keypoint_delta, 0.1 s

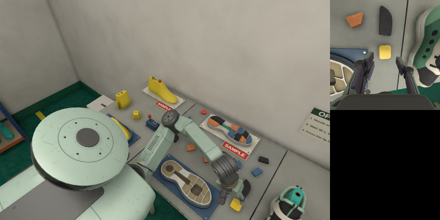R 259 837 346, 32 95 -3, 75 -27 -60, 56. Base. Camera 916, -2 69 73, 100 3 0

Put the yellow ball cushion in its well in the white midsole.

R525508499474500498468517504 B500500500
